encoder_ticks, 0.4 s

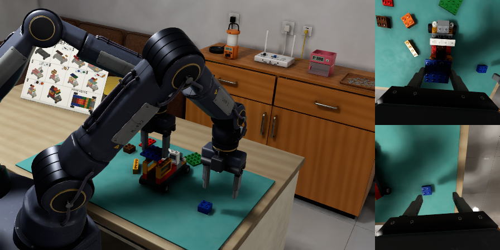R joints 31 27 12 99 -31 52 -4, 438 -381 93, 0 0 -100, 6 -100 0, 76. L joints -44 59 -2 71 -14 65 52, 448 -149 129, 0 1 -100, 2 -100 -1, 63. Torso joints 521. Base. Camera -393 -779 719, 77 47 -43, 54 -84 5
2395,2351,2189,3176,1692,2642,2004,76,1543,2720,2025,2851,1885,2791,2643,63,521,0,0,2048

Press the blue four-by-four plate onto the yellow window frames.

2408,2364,2181,3170,1687,2627,1991,76,1538,2740,2022,2833,1892,2785,2665,53,521,0,0,2048
